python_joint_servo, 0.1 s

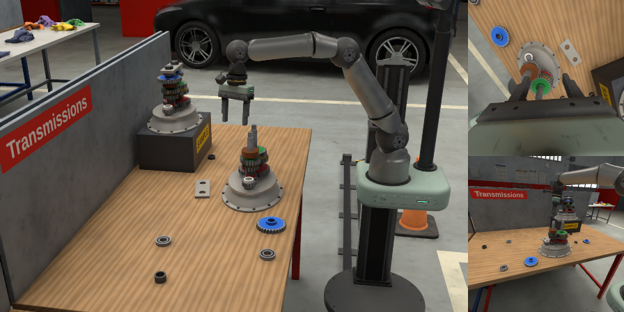R joints 69 27 0 65 5 83 -47, 268 -540 280, 11 -4 -99, -38 -93 0, 67. Torso joints 430. Camera 1920 -252 863, -91 -16 -39, -17 99 -2
arm.servo_j([1.201, 0.475, -0.007, 1.141, 0.093, 1.448, -0.828])
arm.gripper.move(0.067)
torso.move(0.430)

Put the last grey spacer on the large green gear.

arm.servo_j([1.297, 0.536, 0.035, 1.166, 0.172, 1.330, -1.045])
